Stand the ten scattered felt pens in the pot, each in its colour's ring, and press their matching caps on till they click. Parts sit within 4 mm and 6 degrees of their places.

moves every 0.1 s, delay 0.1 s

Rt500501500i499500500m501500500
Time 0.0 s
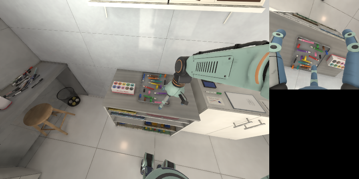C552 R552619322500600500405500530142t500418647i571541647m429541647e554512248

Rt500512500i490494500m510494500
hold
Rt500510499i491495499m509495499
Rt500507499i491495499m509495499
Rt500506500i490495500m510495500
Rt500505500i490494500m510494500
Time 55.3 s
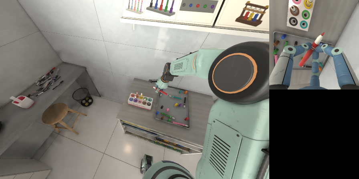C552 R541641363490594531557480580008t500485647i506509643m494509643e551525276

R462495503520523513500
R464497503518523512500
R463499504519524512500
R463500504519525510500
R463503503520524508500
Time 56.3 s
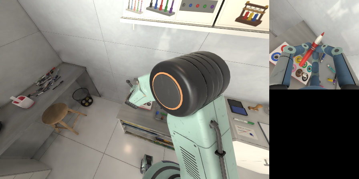C552 R504641368521543588597479487008t500485647i506509643m494509643e514541283

R478516503525522500500
R481518503525521501500
R487519502522517501500
R492518501517514501500
R497512500510509501500
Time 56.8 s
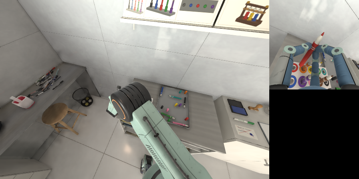C552 R495649369554506584584496446008t500485647i506509643m494509643e494573289

R499504500504503500500
hold
hold
R501509502
R501519504
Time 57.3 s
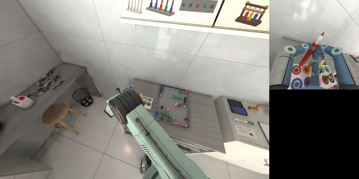C552 R494651369558501581581500442008t500485647i506509643m494509643e492578290

R500521503
R500519501
R500516500
R500515499
R500516500
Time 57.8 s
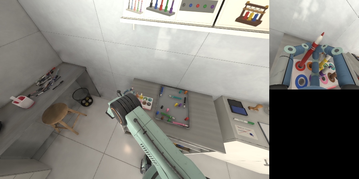C552 R495662370558501581581499442008t500485647i506509643m494509643e491587291

R501518500498499501500
R501516501490500506500
R501513500483500512500
R500508500484500512500
R500506500486500510500
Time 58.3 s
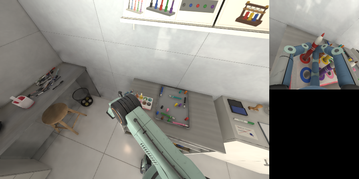C552 R495670370557520580582499442008t500485647i505509642m494509643e493582292

R499504500488500508500
R499502500490500507500
R500501500493500505500
Ri491488492
hold
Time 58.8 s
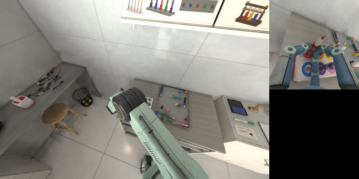C552 R495672370553540575582499442008t500485647i505509642m494509643e495575292

hold
R500500500t500514493i492492495m509491494
Rt500505498i498497498m503497498
Rt500499500i501500500m499501500
Rt500497500i503501500m497502500
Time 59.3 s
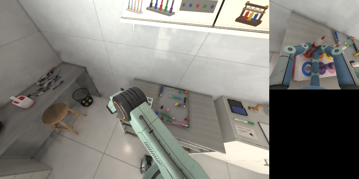C552 R495672370553540575582499442010t500484647i506510642m493509643e496575292

Rt500495499i504502500m496503500
Rt500490499i513504503m491503502
Ri515504504m490502503
Rt500496500i511502503m490501503
Ri505500502
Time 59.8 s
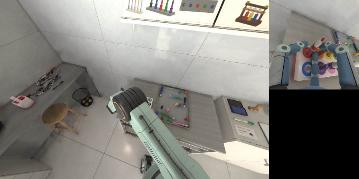C552 R495672370553540575582499442032t500473646i520513646m482512646e496575292

Ri502499501
R500497500m498500500
R500480500
R500461500
R503452500496495498500
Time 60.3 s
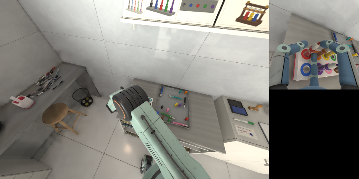C552 R495664370553540575582499443034t500474647i522513647m479512646e497568290

R506451502492489496500
R513462504488482494500
R520476506484477492500
R525486507483475490500
R528490508483475490500
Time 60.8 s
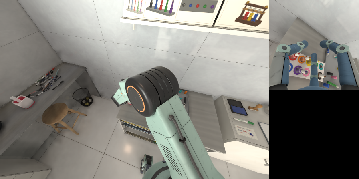C552 R502647373532553579595477477034t500474647i522512647m478512646e514543285

R529494509485475490500
R530496510486474489500
R532499510486473488500
R532501510487473489500
R532502510489473489500
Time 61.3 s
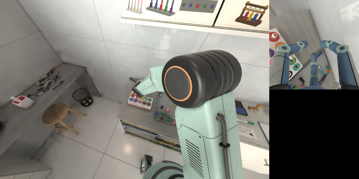C552 R518646378507569572585458532034t500474647i522512647m478512646e534534284

R533503510490472488500
R532505510490472488500
R531506511490472488500
R530507511492472488500
R530508510492471488500
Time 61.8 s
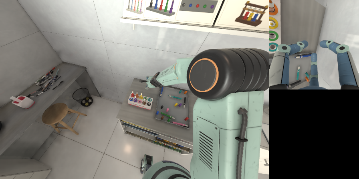C552 R535649383490581557545452576034t500474647i522512647m478512646e548535287

R528509509493471489500
R528510509493472488500
R528510510493471488500
R527511510493471488500
R526512509494472488500
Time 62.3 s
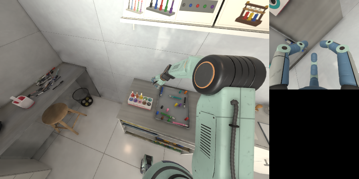C552 R550654387483591537487460591034t500474647i522512647m478512646e558545295

R524513509493472488500
R524514509493471488500
R524516509492471488500
R523518508492472488500
R522520508491472488500
